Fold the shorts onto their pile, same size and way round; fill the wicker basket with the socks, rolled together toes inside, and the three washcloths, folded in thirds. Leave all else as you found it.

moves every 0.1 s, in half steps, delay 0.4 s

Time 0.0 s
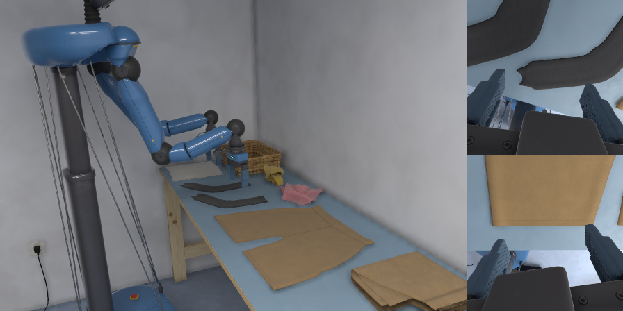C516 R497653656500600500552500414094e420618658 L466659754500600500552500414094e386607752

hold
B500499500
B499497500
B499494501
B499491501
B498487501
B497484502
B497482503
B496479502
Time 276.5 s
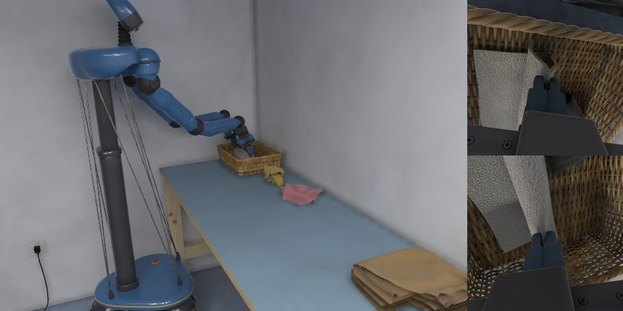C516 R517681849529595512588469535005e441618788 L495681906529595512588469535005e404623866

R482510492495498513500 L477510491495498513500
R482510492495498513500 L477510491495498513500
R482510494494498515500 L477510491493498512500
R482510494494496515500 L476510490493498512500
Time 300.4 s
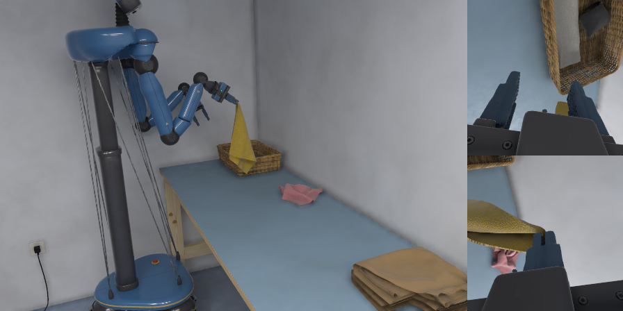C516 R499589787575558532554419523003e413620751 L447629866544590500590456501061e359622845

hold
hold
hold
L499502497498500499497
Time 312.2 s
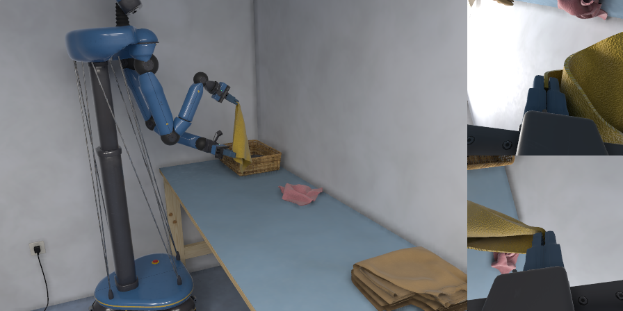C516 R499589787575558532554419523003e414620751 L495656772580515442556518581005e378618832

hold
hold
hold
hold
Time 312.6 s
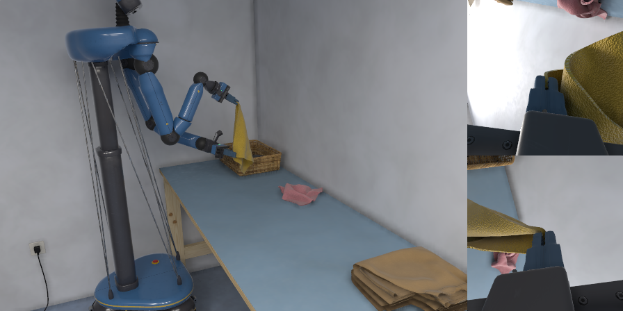C516 R499589787575558532554419523003e414620751 L495656772580515442555518581003e378618832

hold
hold
hold
hold
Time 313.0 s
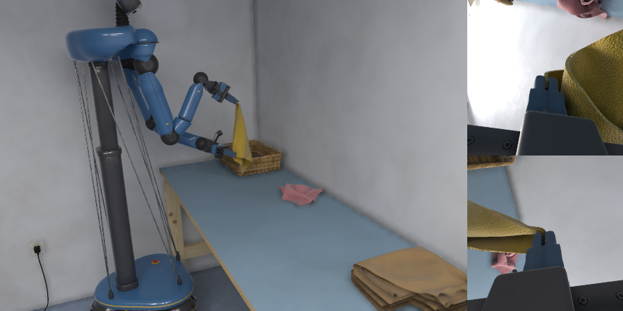C516 R499589787575558532554419523003e414620751 L495656772580515442555518581003e378618832

hold
hold
hold
hold
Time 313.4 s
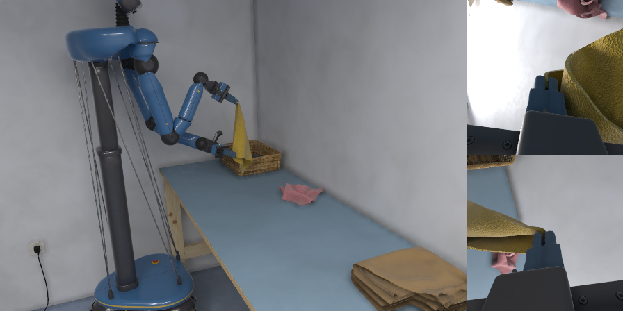C516 R499589787575558532554419523003e414620751 L495656772580515442555518581003e378618832

hold
hold
hold
hold
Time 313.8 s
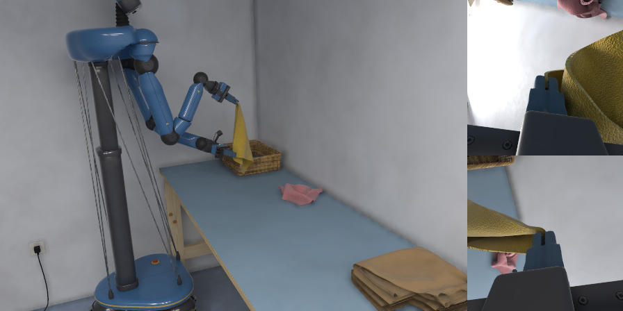C516 R499589787575558532554419523003e414620751 L495656772580515442555518581003e378618832

hold
R498500499509508505500 L482496508502504497500
R497500501520516509500 L466494515504506493500
R496500500523520512500 L460490520505506491500
R496500500523520512500 L462488522505508491500
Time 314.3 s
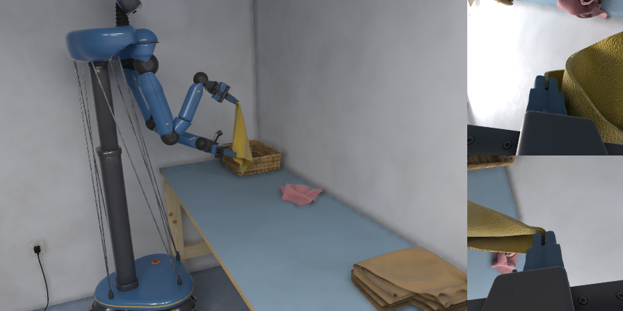C516 R499589787575558532554419523003e414620751 L495656772580515442555518581003e378618832

R496500500524518510500 L462488522507508492500
R497502501524518510500 L464488521507508492500
R498502499523518512500 L467488520507508492500
R498502499525518513500 L467488520509506493500
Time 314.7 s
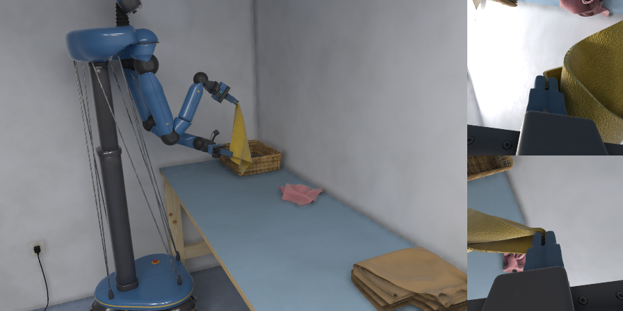C516 R499589787574559532560420508003e413620751 L489655775579514440559513580003e372620835

R497502498525518513500 L470488524510506494500
R496502500523518512500 L470488527510506494500
R496502500523518512500 L473486526511506493500
R497504501523520512500 L477486528511506493500
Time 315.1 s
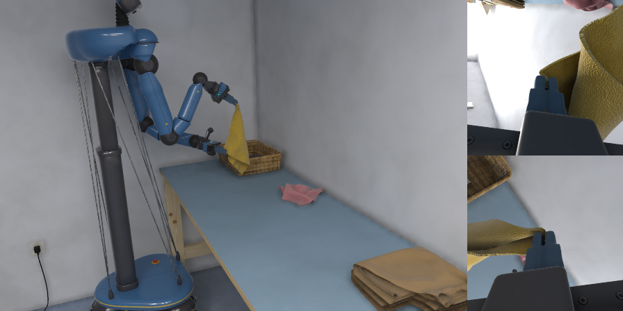C516 R498589787574559532565426485003e413621751 L481652779576513436564506577003e363622838

R498504499525520513500 L480486530513506494500
R497504501525518513500 L482486531515504495500
R497504501523518512500 L483486532515504495500
R497504501523518512500 L485484533516504493500
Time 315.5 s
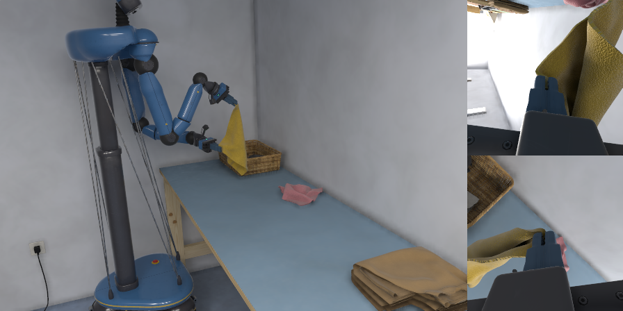C516 R498590787573560533568437463003e412621751 L475650785574515434567497574003e356623841

R495504501524518514500 L486482536517502494500
R495506501524518514500 L485482537519502495500
R496508502524518514500 L485482537521504496500
R495508504524518514500 L488480537521504496500
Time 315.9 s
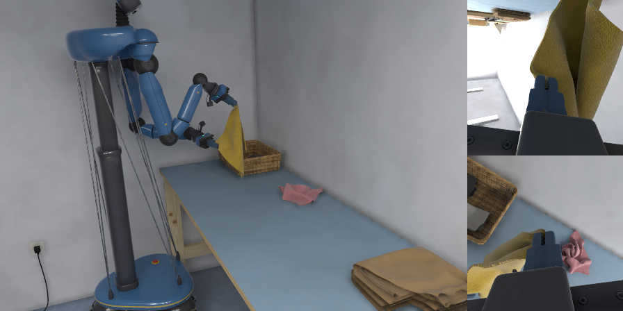C516 R497591787573560533566452443003e412621750 L471647792572519433569487571003e350623842

R495508504524518514500 L487480538521502496500
R495510504524516514500 L484480539523500497500
R494510506523516516500 L485480537524500498500
R494510506523518516500 L487480538523500500500
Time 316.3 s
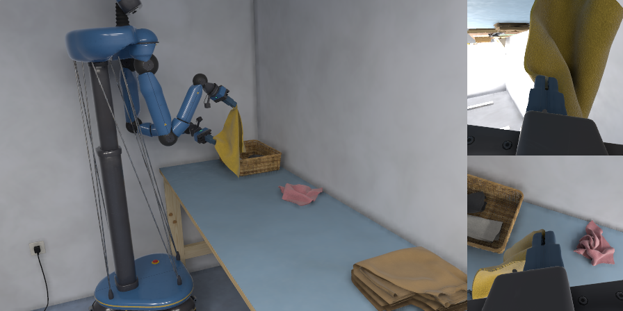C516 R496592787571562534561470427003e411621750 L468643800571525435570474566003e346623842

R494510506525518517500 L487480538523500500500
R494512506525518517500 L485480537523500500500
R495512504522518518500 L488482537525500501500
R494510506520516517500 L490484533522498502500
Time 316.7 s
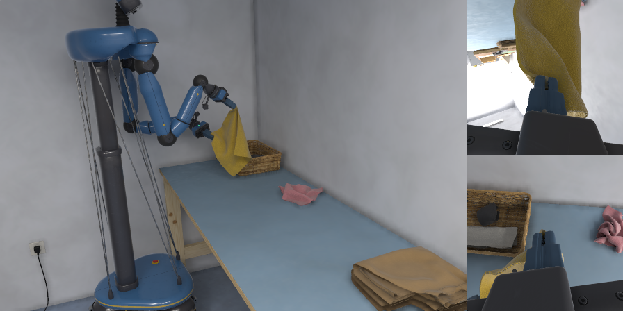C516 R495595788569563536553491416003e410621750 L464639809571535439570462560003e343622842

R496506502513510510500 L492490521513498501500
hold
L500500500
hold
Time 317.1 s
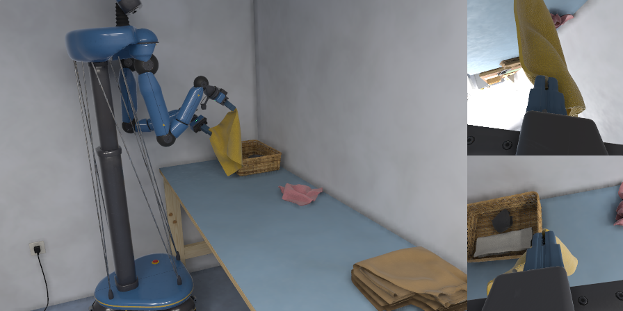C516 R494597790566565539540513409003e409621749 L461634817571545446570452553003e341622841

hold
hold
L501498498
hold
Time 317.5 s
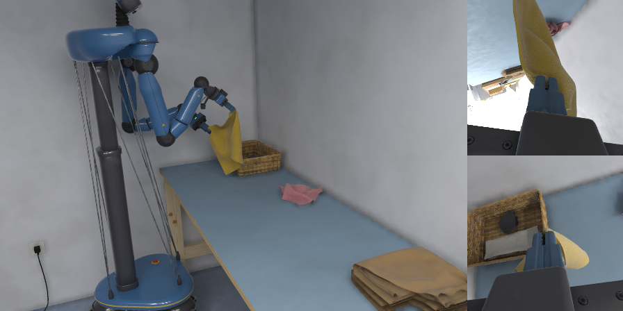C516 R494598790564566539536520409003e408621749 L460633820571549450570449550003e341622841

hold
hold
R496504502509508508500 L495494516511500502500
R492510505520516514500 L491488532521498503500
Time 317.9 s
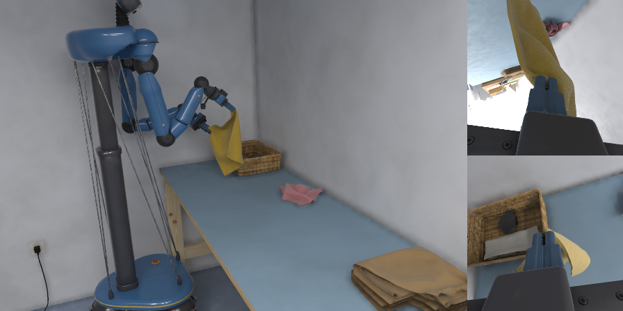C516 R494598790564566539536520409003e408621749 L461633820571549450570449550003e341622841

R492514505522520518500 L491484539523496504500
R492516505524520519500 L491484539523496504500
R492516505524520519500 L494486541522496506500
R492516505522520518500 L496486542522494506500
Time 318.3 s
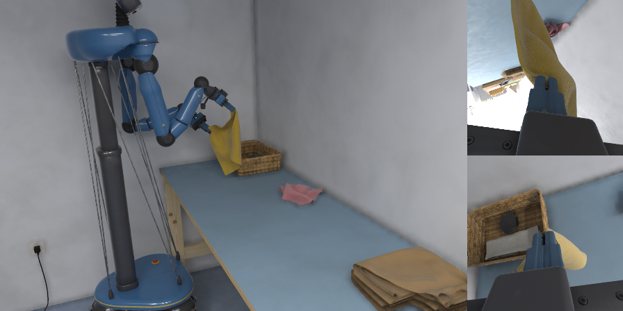C516 R493599790564566540533523408003e408621749 L460633821571550451570448549003e341622841

R494516506522520518500 L496486542522494506500
R494516506522518518500 L497486540521494508500
R492516505522520518500 L500488539519492507500
R492518505522520518500 L501488538519492507500
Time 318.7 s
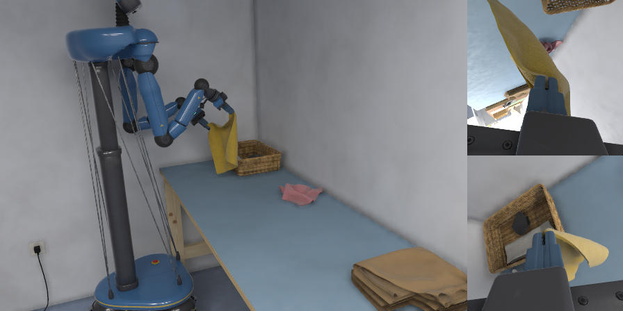C516 R492602791561567542515542410003e406622748 L458630830570560463571443542003e343622841

R491518507522520518500 L501488533517492507500
R491516507521520519500 L501490531517492507500
R492516505521520519500 L502492529516492505500
R492516505521522519500 L501492526514492504500
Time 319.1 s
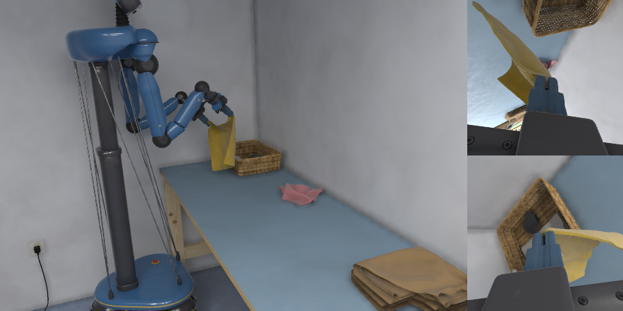C516 R490606792558568544495557418003e403622747 L458627839569569477572441536003e347623842

R492516505521522519500 L500492523514492504500
R492514505519522518500 L501490522514492504500
R494514503519522518500 L501492522514492504500
R492514505519522518500 L502492520512494503500
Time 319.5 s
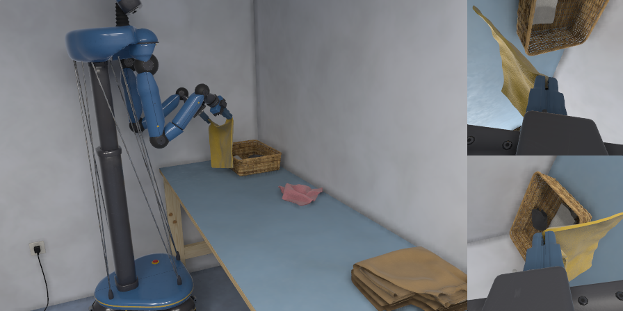C516 R489610794556569547475567431003e400622746 L458625846566574490572440534003e352623842

R492514505519522518500 L503494518512494503500
R495514504519522518500 L501494517512492503500
R495514504518522520500 L501494517511492502500
R494514503518522520500 L502494515511494502500
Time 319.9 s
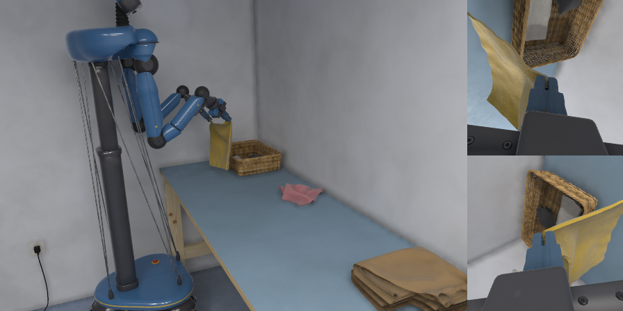C516 R487613795554569548454572447003e398623745 L459623851564576502572439532003e355623843

R492514505519522518500 L504496514511494502500
R492514505519522518500 L502496513511494502500
R492514505518522520500 L503496511511494502500
R495512504517522519500 L504496509511496502500
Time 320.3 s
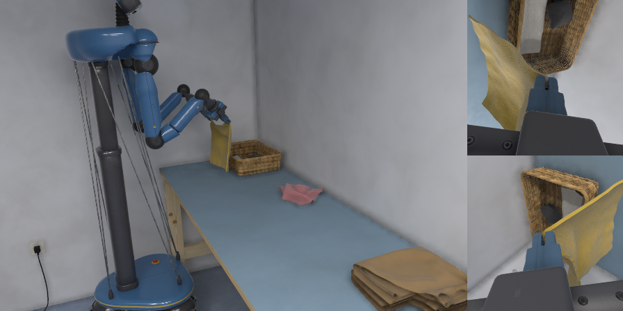C516 R486616796552570549437570467003e396623744 L459622855563577512572437531003e357622843

R496508502510514511500
hold
L500500500
hold
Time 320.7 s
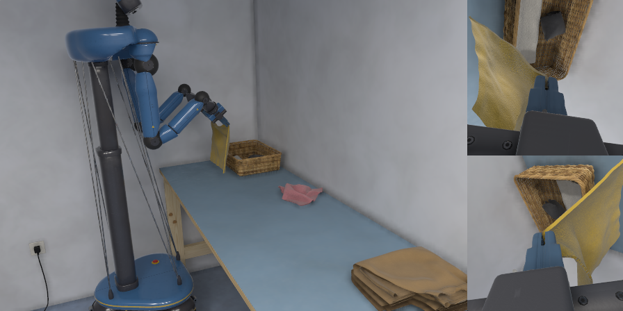C516 R485620797550570551423563488003e393623743 L460621858561577521571436529003e359622843

hold
hold
hold
hold
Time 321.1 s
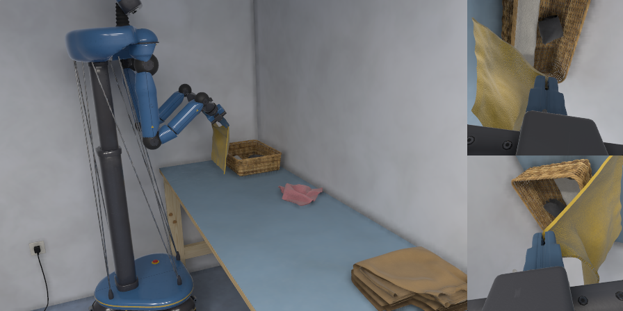C516 R484621797550570551420560496003e393623743 L460621858560577523571436528003e360622842

hold
hold
hold
hold
